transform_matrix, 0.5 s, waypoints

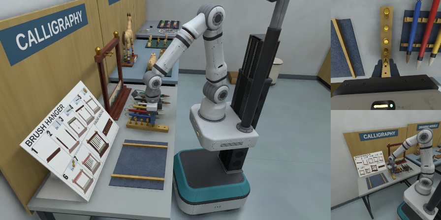R 424 124 58, 0 0 -100, -22 -98 0, 20. Base. Camera 507 957 687, -14 -82 -56, -99 16 2
matrix: 0.976 -0.218 -0.004 0.424 -0.218 -0.976 -0.001 0.124 -0.004 0.002 -1.000 0.058; gripper: 0.020
base: 0.000 0.000 0.000

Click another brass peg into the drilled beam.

matrix: 0.976 -0.218 -0.003 0.425 -0.218 -0.976 0.000 0.124 -0.002 0.001 -1.000 0.057; gripper: 0.000
